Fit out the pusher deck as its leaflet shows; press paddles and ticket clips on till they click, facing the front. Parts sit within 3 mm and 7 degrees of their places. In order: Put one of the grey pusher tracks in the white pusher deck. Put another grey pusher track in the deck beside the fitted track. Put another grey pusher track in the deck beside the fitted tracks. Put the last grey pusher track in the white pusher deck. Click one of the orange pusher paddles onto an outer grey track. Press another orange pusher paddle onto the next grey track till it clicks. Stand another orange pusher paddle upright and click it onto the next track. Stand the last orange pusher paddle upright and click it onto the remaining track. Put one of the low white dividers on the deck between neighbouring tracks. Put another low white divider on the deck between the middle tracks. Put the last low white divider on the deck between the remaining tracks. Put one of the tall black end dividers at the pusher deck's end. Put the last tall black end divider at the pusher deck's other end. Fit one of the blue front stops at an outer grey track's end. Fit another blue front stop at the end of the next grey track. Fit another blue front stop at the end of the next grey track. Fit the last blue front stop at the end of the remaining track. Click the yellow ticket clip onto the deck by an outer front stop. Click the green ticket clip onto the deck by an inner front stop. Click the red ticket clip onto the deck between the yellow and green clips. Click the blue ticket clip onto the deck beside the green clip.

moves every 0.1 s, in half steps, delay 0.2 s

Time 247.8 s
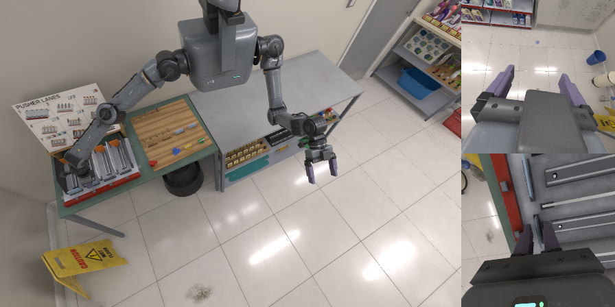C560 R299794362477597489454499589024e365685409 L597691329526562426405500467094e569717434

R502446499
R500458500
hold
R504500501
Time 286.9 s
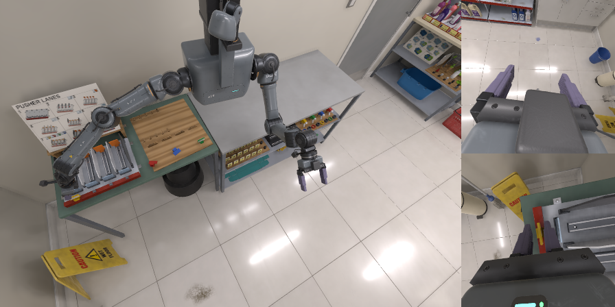C560 R284782339458588478453500588026e361688403 L597710329526562426405500467094e570738433

R501462502e502462499 L500462500e500460500
R501460502e500460500 L500460500e500460500
R500460500e500460500 L500460500e500460500
R498460501e501462497 L500460500e500460500
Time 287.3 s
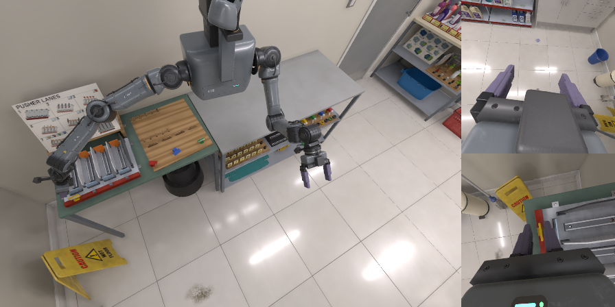C560 R284772339458588478453500588026e361679403 L597701329526562426405500467094e570728433

R500458500e500460500 L500458500e500460500
R500460500e500460500 L500460500e500460500
R500462500e501460497 L500462500e498460501
R500460500e500458500 L500460500e500460500
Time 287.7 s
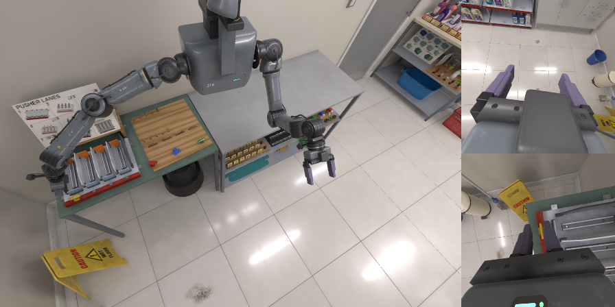C560 R283763339458588478453500588026e361670403 L597691329526562426405500467094e570719433

R500462500e500462500 L500462500e500462500
R500466500e501466497 L500466500e499464503
R500474500e506472494 L500472500e495466506
R500484500e505484494 L500484500e495478506
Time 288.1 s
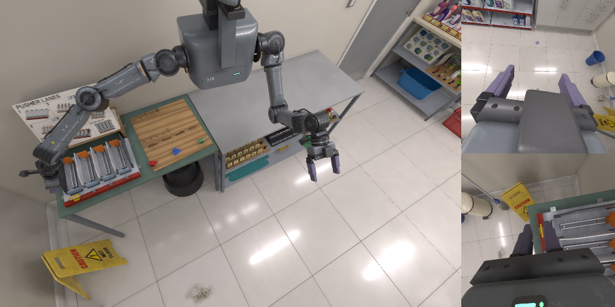C560 R283755339458588478453500588026e361661403 L597683329526562426405500467094e570711434

hold
hold
hold
hold
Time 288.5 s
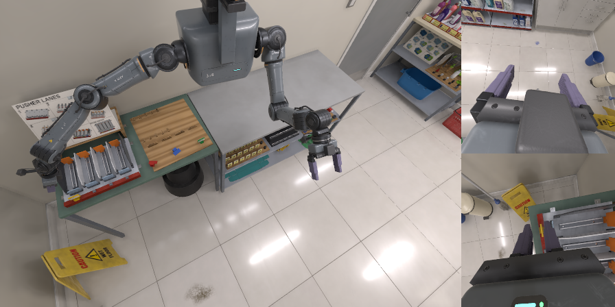C560 R284753340458588478453500588026e362660402 L597681329526562426405500467094e569708434

hold
R521504512
R541506525
R558508538501500497500
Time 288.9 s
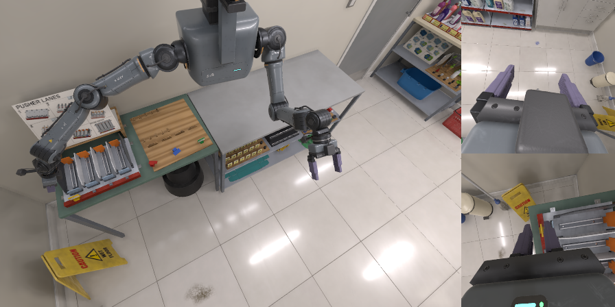C560 R286753340458588478453500588026e360657405 L597681329526562426405500467094e569708434

R574514544503500495500
R585516551503498495500
R589518556504498492500
R589518556504500492500
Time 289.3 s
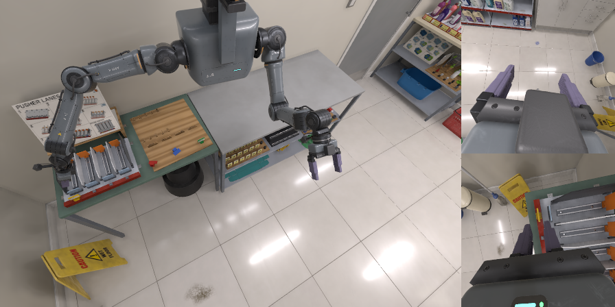C560 R301756350459589479453500588026e355642413 L597681329526562426405500467094e569708434

R590518554504500492500
R590516554505498490500
R588516554505498490500
R588518554504500492500
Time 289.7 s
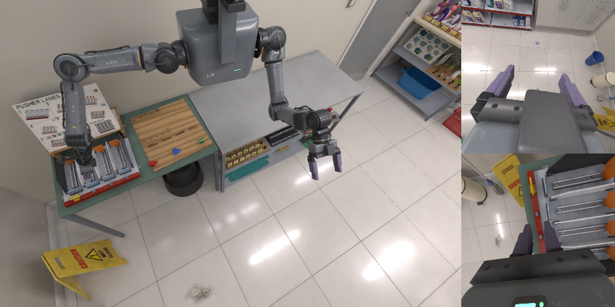C560 R321760362465592481452500588026e354633416 L597681329526562426405500467094e569708434

R591518556504500492500
R590516554506498492500
R588516552506498492500
R588518554504500492500
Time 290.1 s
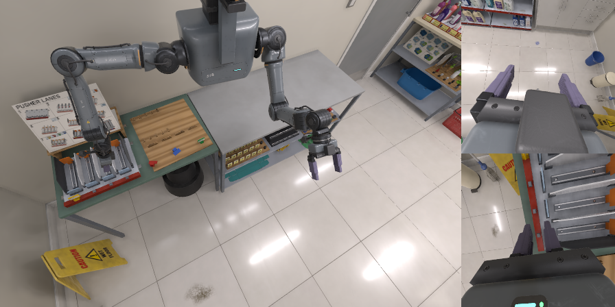C560 R341763375470594484452499588026e354629417 L597681329526562426405500467094e569708434

R589518556504500492500
R590516554506498492500
R589516552506498492500
R588516554504500492500
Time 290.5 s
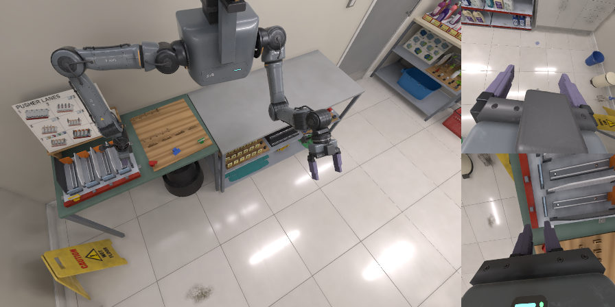C560 R361767387476596487451499587026e354630417 L597681329526562426405500467094e569708434

R589516556504500492500
R590516554504498492500
R590516554504498492500
R588518554504500492500
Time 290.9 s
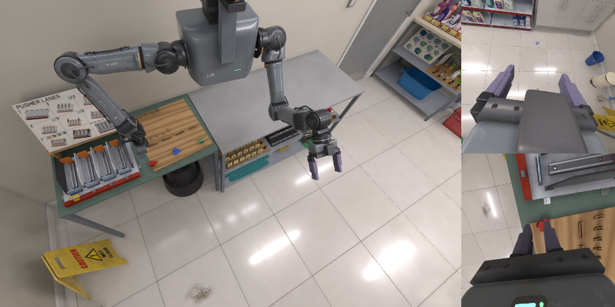C560 R381771399481598490450499587026e354637415 L597681329526562426405500467094e569708434

R588518554504500492500
R590516554504500492500
R590516554506498492500
R588516554506498492500
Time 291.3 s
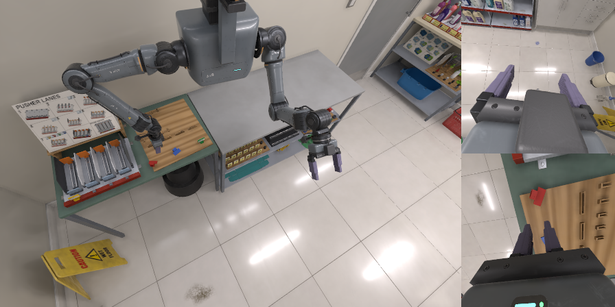C560 R401774411487599493450500587026e355649413 L597681329526562426405500467094e569708434

R588516554504500492500e521574487
R590516554504500492500
R589514552504498492500
R589516556504498492500
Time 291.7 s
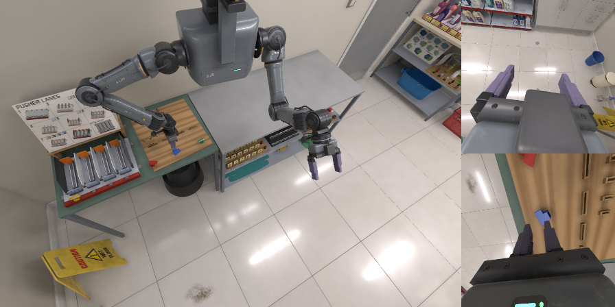C560 R422778423493600496450500586026e360665410 L597681329526562426405500467094e569708434

R591516556504500492500
R588518554505500494500
R587518550503500495500
R580518548501500496500
